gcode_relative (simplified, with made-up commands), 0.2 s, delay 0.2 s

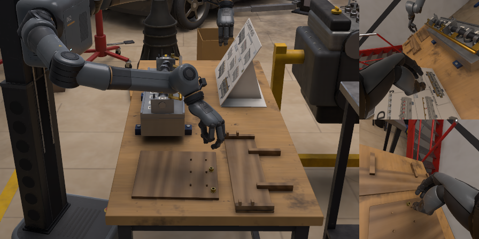R 698 -305 110, -1 -1 -100, 88 -48 -1, 21, tips 17 28 123, 25 66 124, 6 66 124, -13 40 67. L 620 340 235, 1 0 -100, -27 96 0, 20, tips 17 -29 123, 25 -65 125, 6 -65 124, -13 -40 67. Base. Camera 927 -1641 865, -22 87 -45, 97 24 0

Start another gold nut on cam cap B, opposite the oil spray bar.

T1 G91 G1 X1.4 Y-2.3 Z-11.2 A-0.1 B0.4 C-0.7 S20.7
T2 G91 G1 X0.0 Y0.0 Z0.0 A0.0 B0.0 C0.0 S20.4
